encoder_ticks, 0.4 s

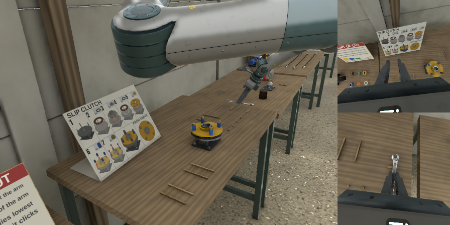R joints 55 65 -91 78 -117 28 30, 645 -565 58, 48 0 -87, 0 -100 0, 13. L joints 82 47 -64 113 -114 98 60, 674 263 467, 48 1 -88, 2 -100 0, 28. Torso joints 929. Base. Camera 97 856 628, 57 -73 -39, -80 -60 -5
2672,2783,1017,2940,721,2371,2389,13,2983,2581,1319,3331,754,3158,2728,28,929,0,0,2048

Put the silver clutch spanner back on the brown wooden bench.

2636,2753,1016,2894,718,2336,2384,0,2983,2582,1319,3332,754,3158,2729,28,929,0,0,2048
